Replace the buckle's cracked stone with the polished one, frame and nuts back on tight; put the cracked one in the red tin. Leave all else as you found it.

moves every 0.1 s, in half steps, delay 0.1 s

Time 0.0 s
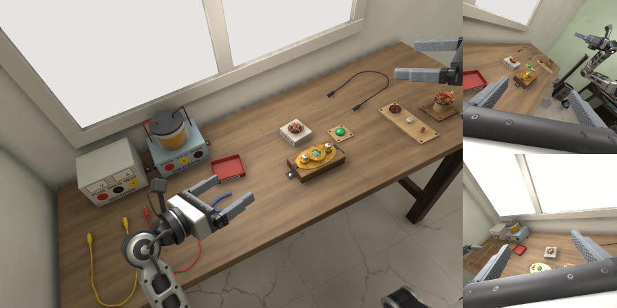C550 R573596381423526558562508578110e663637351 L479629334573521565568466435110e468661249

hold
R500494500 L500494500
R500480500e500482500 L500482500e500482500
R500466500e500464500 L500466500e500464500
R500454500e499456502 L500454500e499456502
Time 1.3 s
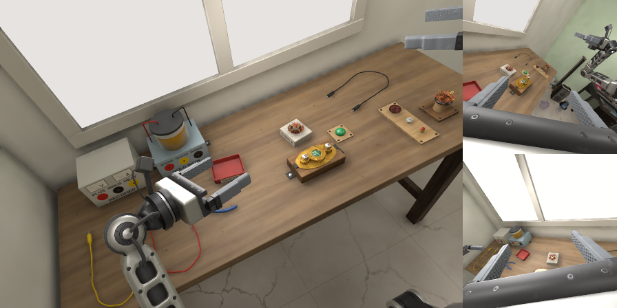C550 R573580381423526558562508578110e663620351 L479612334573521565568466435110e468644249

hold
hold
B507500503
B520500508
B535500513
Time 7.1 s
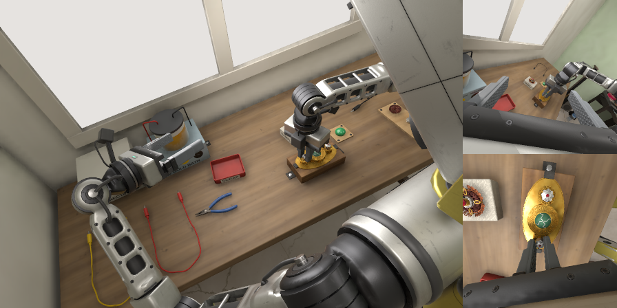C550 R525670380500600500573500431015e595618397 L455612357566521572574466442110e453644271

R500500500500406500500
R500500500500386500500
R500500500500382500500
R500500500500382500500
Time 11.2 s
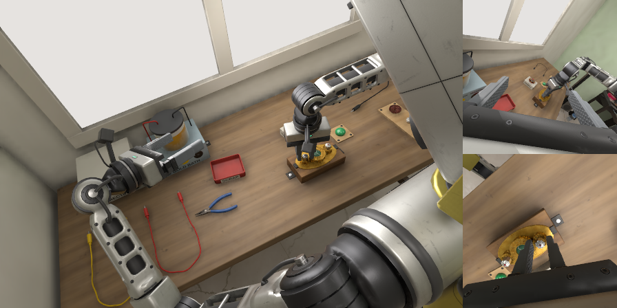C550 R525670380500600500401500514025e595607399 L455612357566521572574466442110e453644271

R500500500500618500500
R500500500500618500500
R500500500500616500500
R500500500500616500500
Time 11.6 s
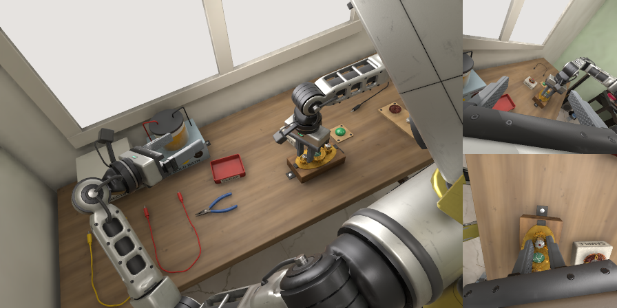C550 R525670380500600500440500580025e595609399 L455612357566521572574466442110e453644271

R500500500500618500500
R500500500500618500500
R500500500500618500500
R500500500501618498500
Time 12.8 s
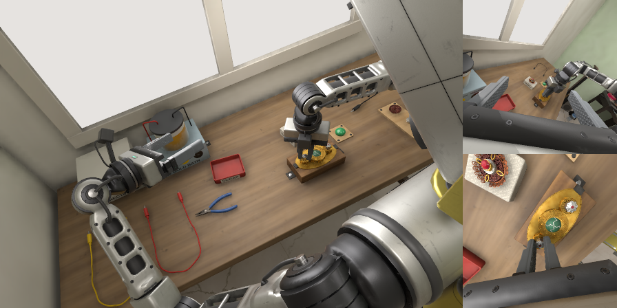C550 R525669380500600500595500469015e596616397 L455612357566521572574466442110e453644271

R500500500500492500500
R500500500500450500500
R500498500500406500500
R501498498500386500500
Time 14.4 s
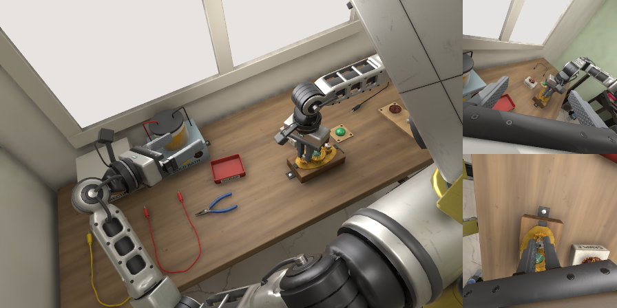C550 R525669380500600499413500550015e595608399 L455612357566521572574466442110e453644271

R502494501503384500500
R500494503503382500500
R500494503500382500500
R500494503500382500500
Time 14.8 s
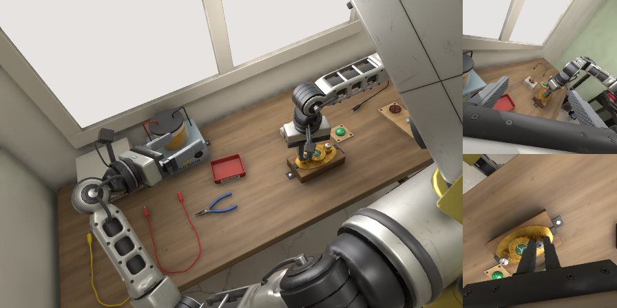C550 R525669380500600500407500464015e595607399 L455612357566521572574466442110e453644271

R500494503502382501500
R500494503502384501500
R499494502502392501500
R499494502500432500500
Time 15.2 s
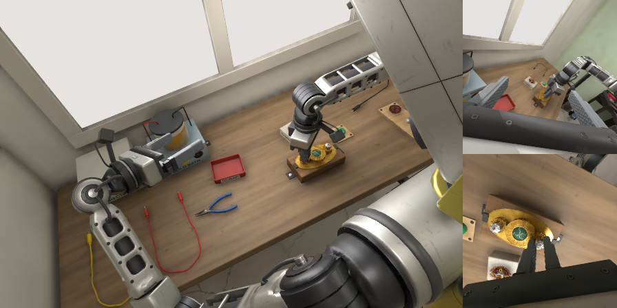C550 R525669380500600499469500405015e595605399 L455612357566521572574466442110e453644271

R499494502500476500500
hold
hold
R499494502502500501510
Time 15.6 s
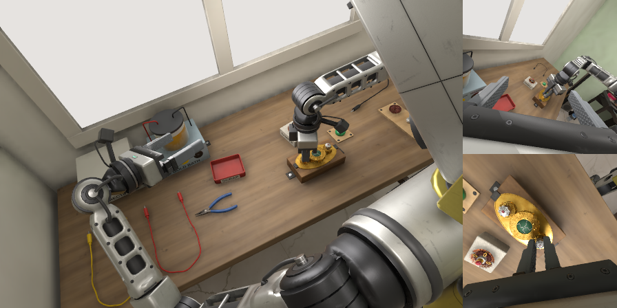C550 R525669380500600499489499401015e595605399 L455612357566521572574466442110e453644271

hold
hold
hold
R501502498500510500500
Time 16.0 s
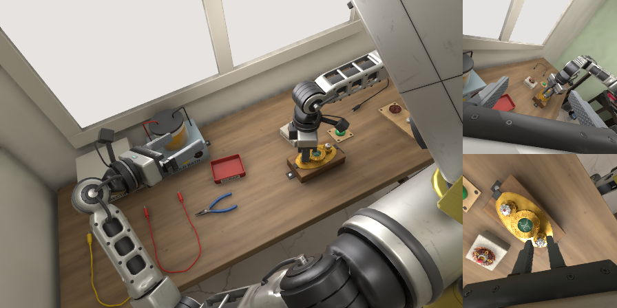C550 R525668380500600500489500401025e595605399 L455612357566521572574466442110e453644271

R501502498500550500500
R500502500498594499500e500500500
R500504500498614499500
R500504500500618500500
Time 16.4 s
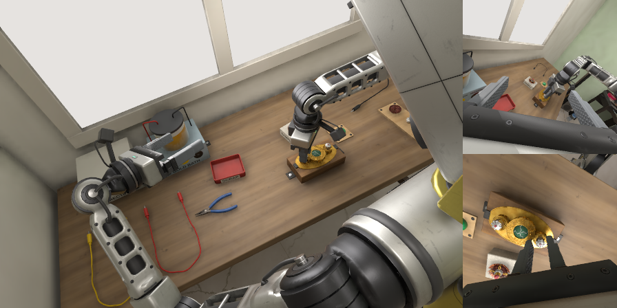C550 R525669380500600500444500417025e595605399 L455612357566521572574466442110e453644271

R500502500500618500500
R500502500500618500500
R500502500500618500500
R500500500500616500500
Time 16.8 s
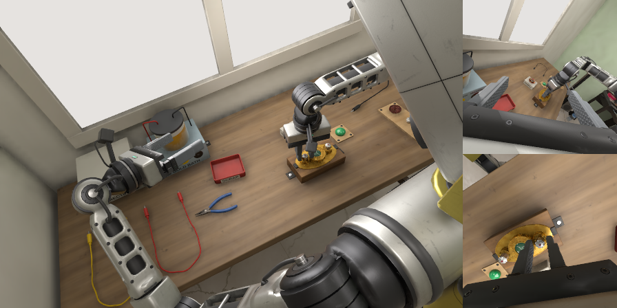C550 R525669380500600500400500504025e595607399 L455612357566521572574466442110e453644271

R500500500500616500500
R500500500500618500500
R500500500500618500500
R500500500500618500500
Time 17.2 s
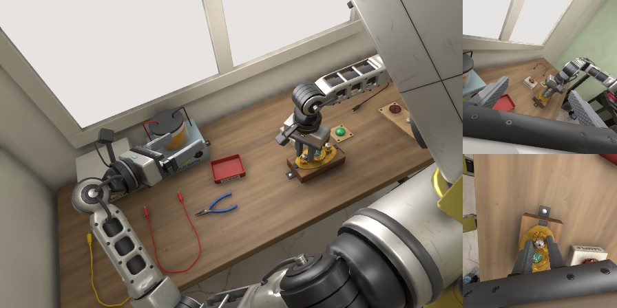C550 R525669380500600500440500580025e595610398 L455612357566521572574466442110e453644271

R500500500500618500500e500502500
R500500500500616500500
R500500500500616500500
R501500498500618500500
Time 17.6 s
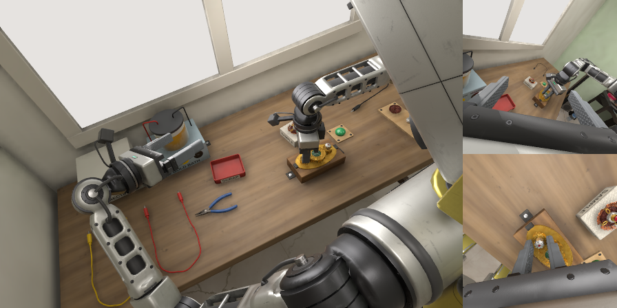C550 R525669380500600500525500597025e595611398 L455612357566521572574466442110e453644271

R500500500500618500500
R500500500500618500500
R500500500500618500500
R500500500500616500500
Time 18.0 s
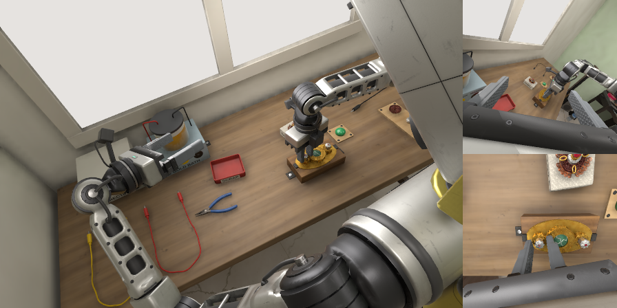C550 R525669380500600500591500540025e596614398 L455612357566521572574466442110e453644271

R500500500500616500500
R500500500500610500475
R500500500500568500500
R501500498498524499500
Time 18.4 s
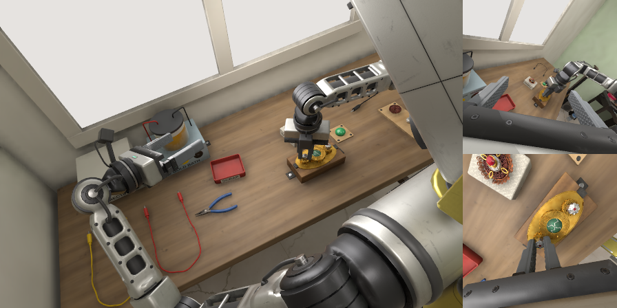C550 R525669380500600500595501469015e596616397 L455612357566521572574466442110e453644271

hold
R500500500500490500500
R500500500500448500500
R500498500500406500500
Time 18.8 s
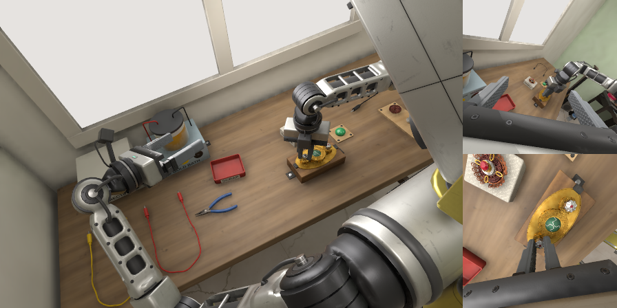C550 R525669380500600500599500484015e596616397 L455612357566521572574466442110e453644271

R501496498500388500500
R501496498500384500500
R501494498500382500500
R501492498500382500500
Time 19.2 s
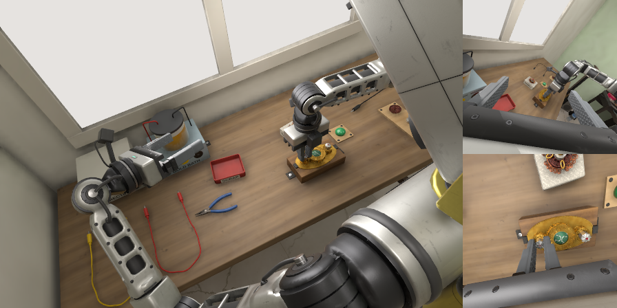C550 R525669380500600500576500565015e595613398 L455612357566521572574466442110e453644271

R503492500500382500500
R503492500502382501500
R503492500502382501500
R503492500501382498500e496482502
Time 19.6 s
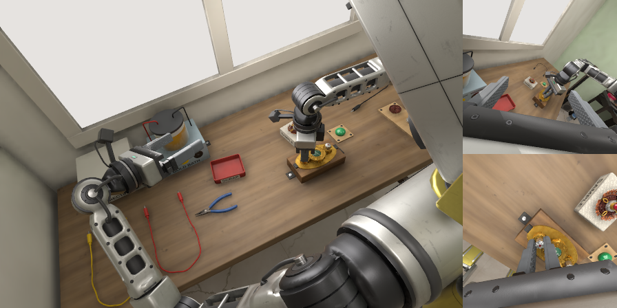C550 R525669380499600500496500600015e595611398 L455612357566521572574466442110e453644271

R503492500501384498500e496482502
R502492501500384500500e500480503
R502494501500382500500e499486502
R503494503501382498500
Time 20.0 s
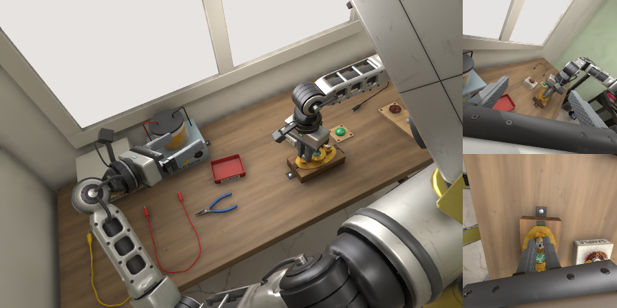C550 R525669380500600499420500560015e595608399 L455612357566521572574466442110e453644271

R503494503501382498500
R502494501500382500500
R502494501500384500500
R500494503502384501500
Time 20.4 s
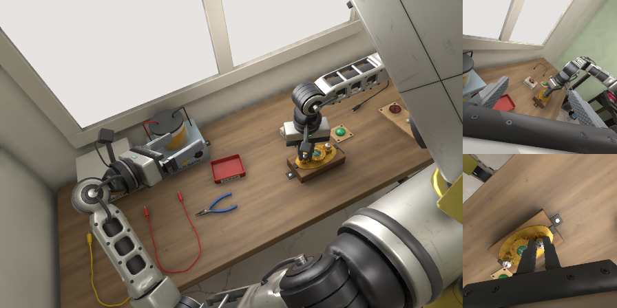C550 R525669380500600499403500475015e595607399 L455612357566521572574466442110e453644271

R500494503502382501500
R500494503502382501500
R500494503500382500500
R499494502500392500500
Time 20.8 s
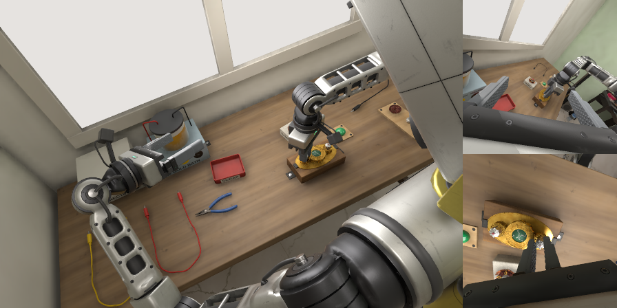C550 R525669380500600499460500408015e595605399 L455612357566521572574466442110e453644271

R499494502502434501500
R499494502502476501500
hold
hold
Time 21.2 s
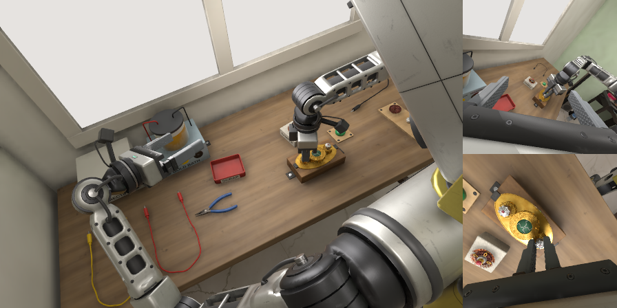C550 R525669380500600500489500401015e595605399 L455612357566521572574466442110e453644271

R499494502500500500510
hold
hold
hold
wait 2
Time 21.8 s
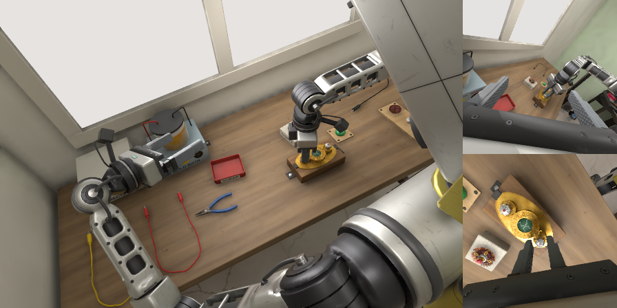C550 R525668380500600500489500401025e594605399 L455612357566521572574466442110e453644271

R501502498500510500500
R501502498500550500500
R501502498500594500500
R500504500500614500500
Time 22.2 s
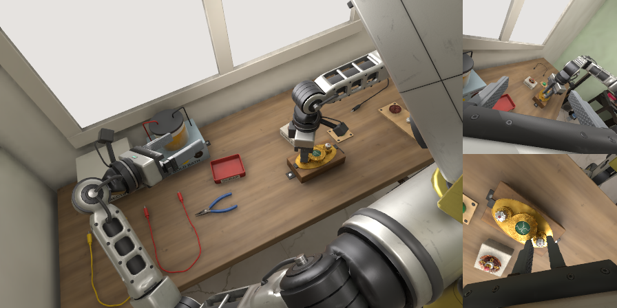C550 R525668380500600500453500412025e595605399 L455612357566521572574466442110e453644271

R500504500500616500500
R500504500500618500500e500502500
R500502500500618500500
R500500500500618500500
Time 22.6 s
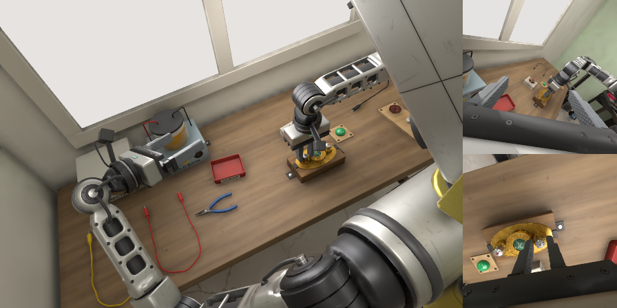C550 R525669380500600500402500481025e595607399 L455612357566521572574466442110e453645271

R500500500500618500500
R500500500500616500500
R500500500500616500500
R500500500500618500500
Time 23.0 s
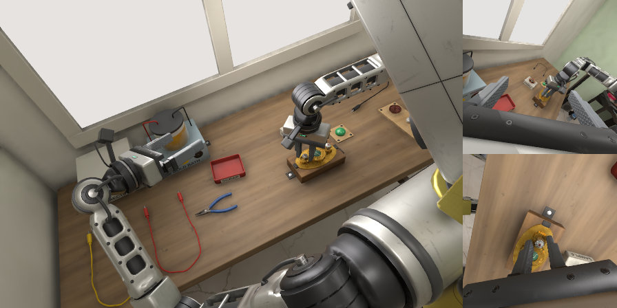C550 R525669380500600500424500565025e595609398 L455612357566521572574466442110e453644271

R500500500500618500500
R500500500500618500500
R500500500500618500500
R500500500500618500500
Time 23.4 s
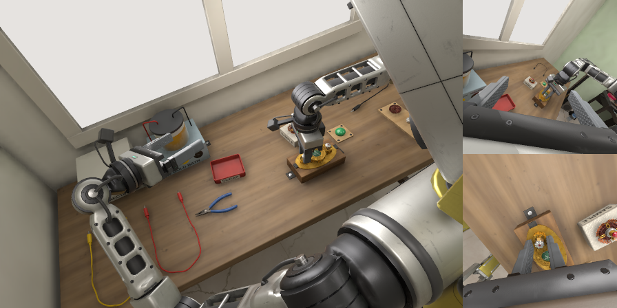C550 R525669380500600500503500600025e595611398 L455612357566521572574466442110e453644271

R500500500500616500500
R500500500500616500500
R500500500500618500500
R500500500500618500500
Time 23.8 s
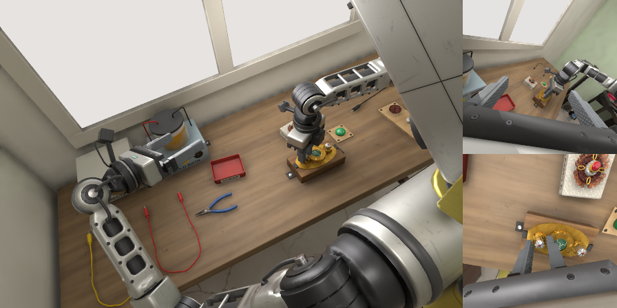C550 R525669380500600500580500560025e595614398 L455612357566521572574466442110e453644271

R501502498500618500500e501506498
R500500500500618500500
R500498500500608500475
R500500500500568500500
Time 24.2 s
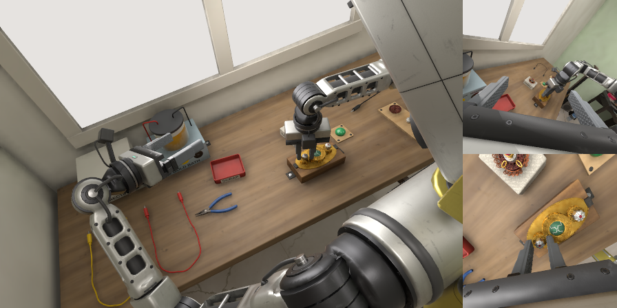C550 R525669380500600500599500487025e596615397 L455612357566521572574466442110e453644271

hold
hold
R500500500501492498500
R500500500501450498500
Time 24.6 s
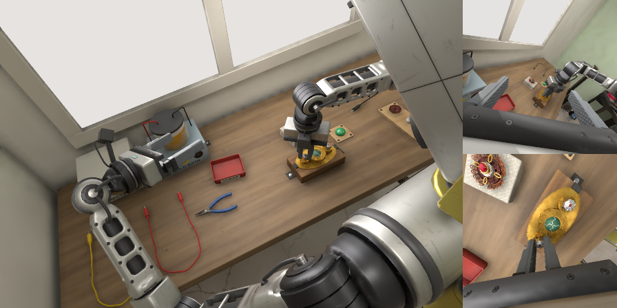C550 R525669380500600500595500469015e596616397 L455612357566521572574466442110e453644271

R500498500500406500500
R500498500498386499500
R501496498500382500500
R501494498500382500500
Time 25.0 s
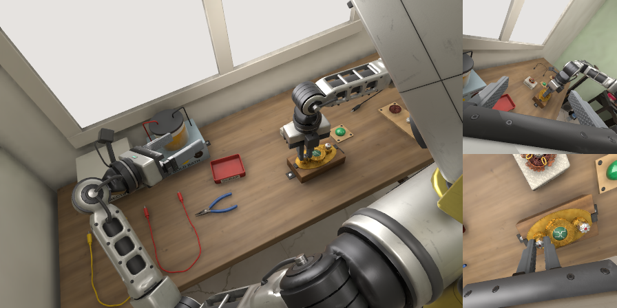C550 R525669380500600500588500547015e595614398 L455612357566521572574466442110e453644271

R501494498500384500500
R503494500500384500500
R503494500500382500500
R503494500500382500500
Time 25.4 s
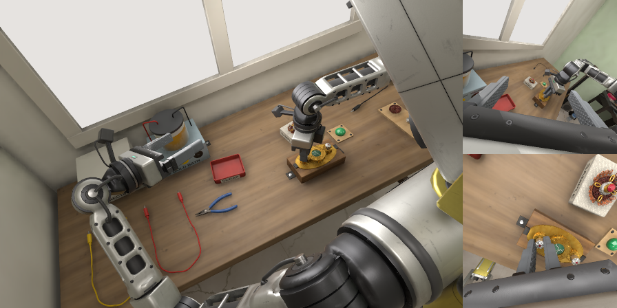C550 R525669380500600500519500598015e595611398 L455612357566521572574466442110e453644271

R502494501501382498500
R502494501501382498500
R502494501500382500500
R502494501500384500500
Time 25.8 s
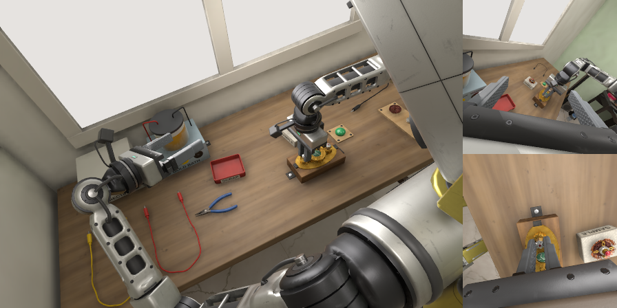C550 R525669380500600500435500576015e595609398 L455612357566521572574466442110e453644271

R502494501500384500500
R502494501502382501500
R502494501502382501500
R502494501500382500500
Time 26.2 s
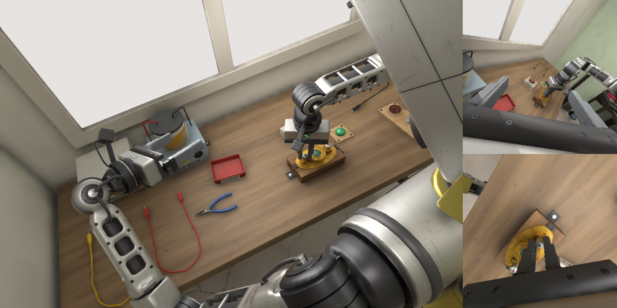C550 R525669380500600500400500497015e595608399 L455612357566521572574466442110e453644271

R502494501501382498500
R500494503502384501500
R500494503500384500500
R500500500501382498500
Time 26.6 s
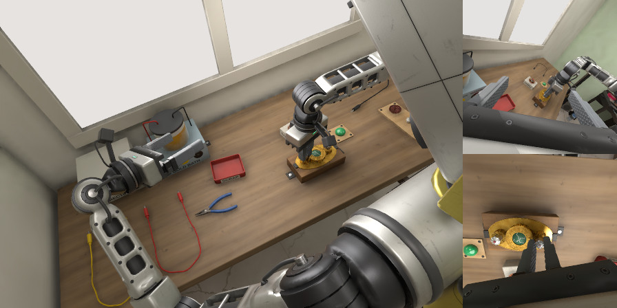C550 R525668380500600499440499420015e595606399 L455612357566521572574466442110e453644271

R500500500501390498500
R500500500500432500500
hold
R500500500500496500500
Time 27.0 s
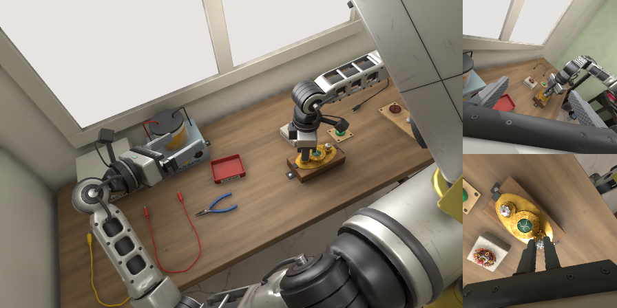C550 R525668380500600500488500401015e594605399 L455612357566521572574466442110e453644271

hold
hold
R504482498500522500500
R508464497500548500500e510478504
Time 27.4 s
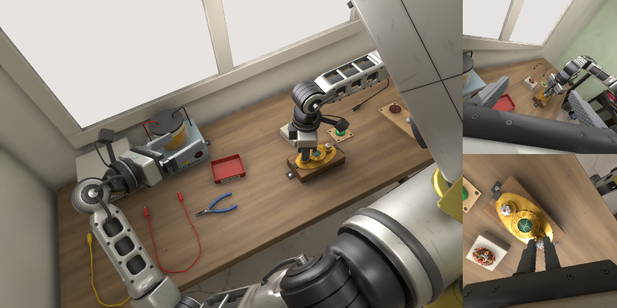C550 R526667380500600500482500402015e595604399 L455612357566521572574466442110e453644271

R523470489500568500500e520482504
R541486478500584500500e534490506
R558494471500596500500e546498506
R563496468500604500500
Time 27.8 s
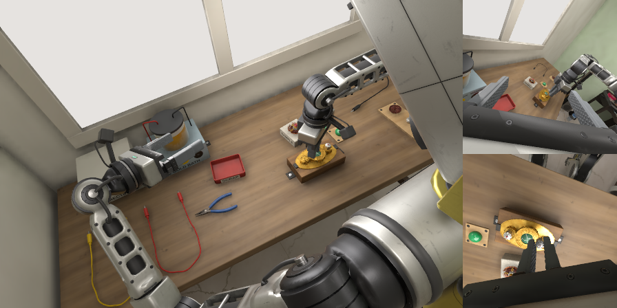C550 R534662376500600500429500430015e602602400 L455612357566521572574466442110e452645271

R563500468500608500500
R562508469498610499500
R551518476497610500500
R536532481500608500500
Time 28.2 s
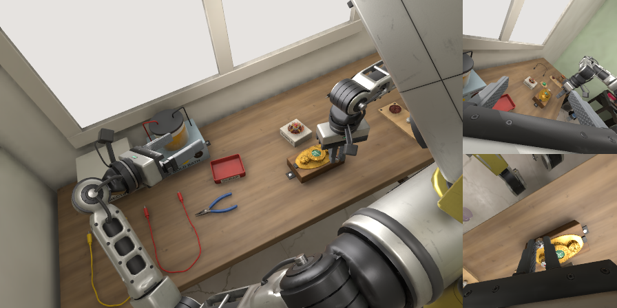C550 R546663370500600500400500495015e610603400 L455612357566521572574466442110e453644271

R521548489500608500500
R510562495500606500500e507536495
R503562500500596500500
R500554500500580500500
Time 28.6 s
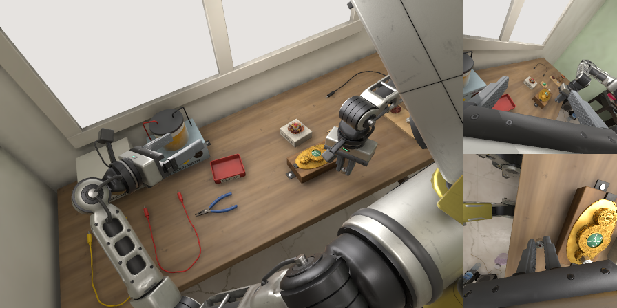C550 R550676368500600500433500574015e614612399 L455612357566521572574466442110e453645271

R500542500500546500500
R500532500
R500516500500502500500
R500504500
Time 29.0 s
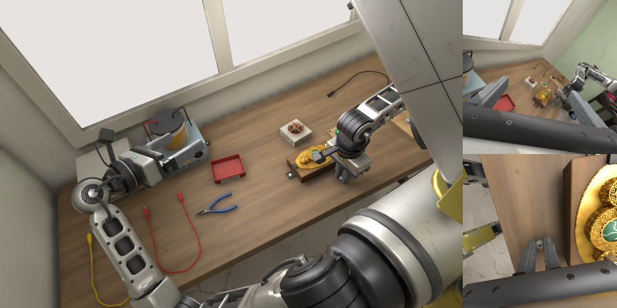C550 R550683368500600500450500586015e614617398 L455612357566521572574466442110e453644271

hold
hold
R500502500500500500516
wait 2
R500500500
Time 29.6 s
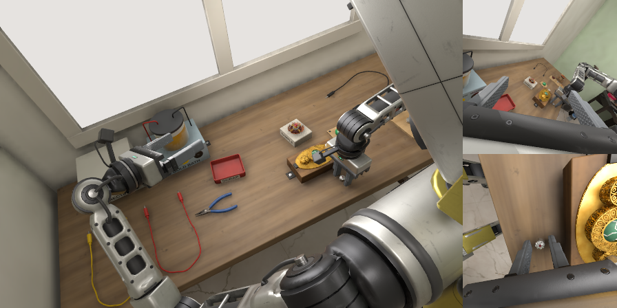C550 R550683367500600500450500587031e614617398 L455612357566521572574466442110e453645271

R500488500500506500500
R500466500500520500500
R500448500500548500500
R500442500500582500500
